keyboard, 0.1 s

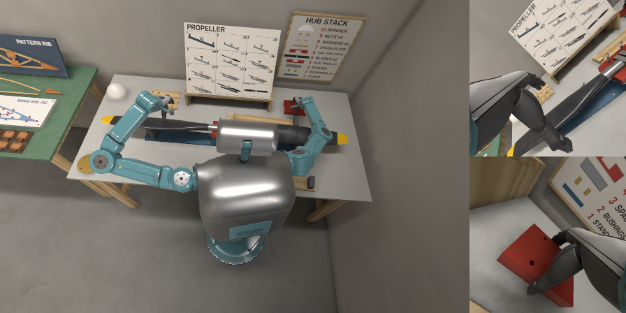R 468 1179 1026, 1 100 7, 7 -7 100, 96, tips 15 -6 125, 21 112 120, 4 110 123. L -288 866 698, 0 100 0, -8 0 -100, 96, tips 15 22 118, 21 -115 118, 4 -116 120. Base. Camera 1199, 4 88 47, 100 -4 0

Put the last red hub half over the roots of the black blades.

R> r11 x10
